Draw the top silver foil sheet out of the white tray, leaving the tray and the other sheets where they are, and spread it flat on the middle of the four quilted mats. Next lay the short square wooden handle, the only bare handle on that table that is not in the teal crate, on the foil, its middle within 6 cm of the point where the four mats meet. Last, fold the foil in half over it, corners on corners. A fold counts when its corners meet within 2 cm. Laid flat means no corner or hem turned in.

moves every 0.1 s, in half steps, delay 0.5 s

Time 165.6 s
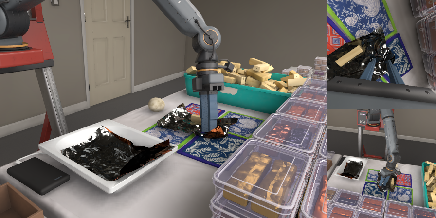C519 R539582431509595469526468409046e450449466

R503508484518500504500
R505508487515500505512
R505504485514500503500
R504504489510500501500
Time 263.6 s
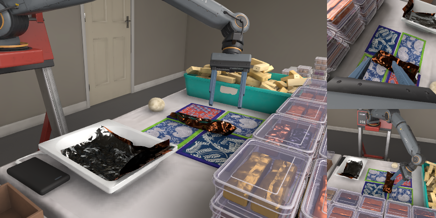C519 R552565447489587451405505530080e461469482

R490504469525510483500
R490504469525510483500
R492506474522508486500
R494502481514506490500
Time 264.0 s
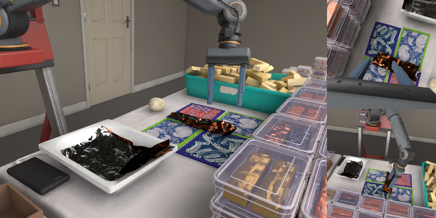C519 R549562441498595470409511540080e454455473

R497502490508502496500
R501500498503500499500
hold
hold
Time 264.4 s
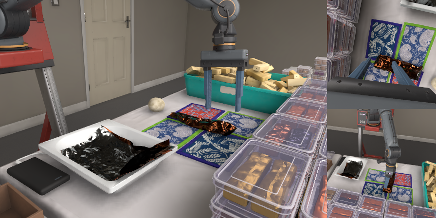C519 R547563434509599488414514549080e448447463

R490482505497500497505
R478462509496500492515
R467442516493500489500
R459430522492500487525
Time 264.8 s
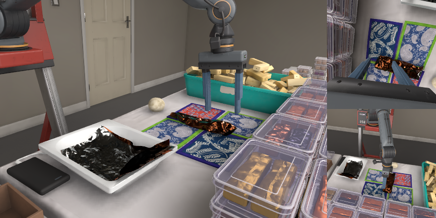C519 R547564432512599493415514551080e446446460

R455420525490500486500
R457424521490500486530
R466440518493500489500
R475456512496500492500
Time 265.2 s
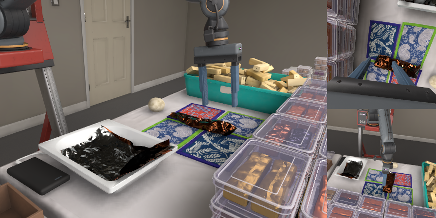C519 R544558433516598491416519551080e443440461

R487480506
hold
hold
hold
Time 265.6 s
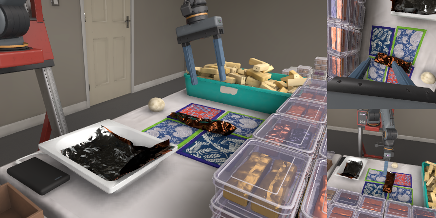C519 R534541438527595484419532549080e426423467

hold
hold
hold
hold
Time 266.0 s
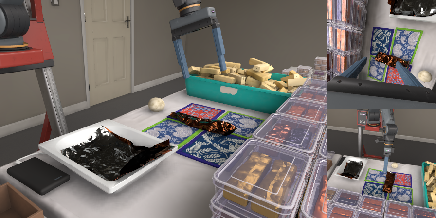C519 R532537439529594483419534549110e420418469

hold
hold
hold
hold
